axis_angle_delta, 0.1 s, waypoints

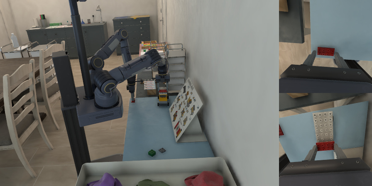R 554 90 135, 0 1 -100, 91 -41 0, 57. L 344 257 34, 0 -1 -100, -35 -94 0, 64. Base. Camera -108 -1428 883, 26 87 -42, 94 -32 -7

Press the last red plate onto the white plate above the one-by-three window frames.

right position: -0.1 -0.1 0.0; rotation: -0.84 0.16 0.52 0.5; gripper: 4.5
left position: 0.0 0.0 0.0
base: 0.0 0.0 0.0
